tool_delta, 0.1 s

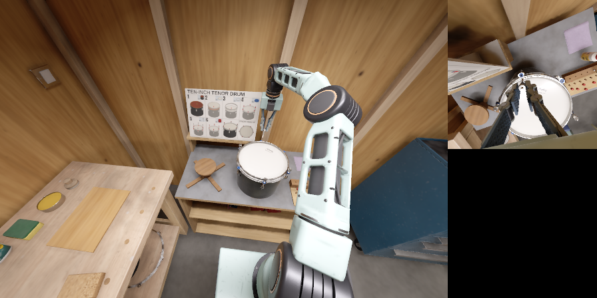R 226 498 659, 0 100 -1, 97 -1 -23, 15. Base. Camera 808, 0 71 70, 100 0 0

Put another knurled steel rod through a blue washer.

R503497511500501495493
